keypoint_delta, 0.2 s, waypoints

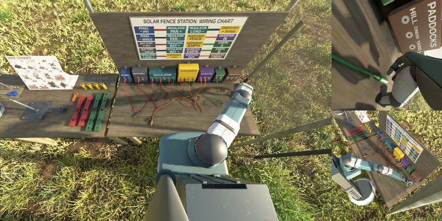R 686 887 638, 46 89 -7, 16 0 99, 16, tips 17 25 106, 17 69 108, 6 44 74. Base. Head 0 64. Camera 896, 0 90 44, 100 0 0

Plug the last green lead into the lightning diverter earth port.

R500508500500499496501499505t500500500i500501500m500500500 B500500500
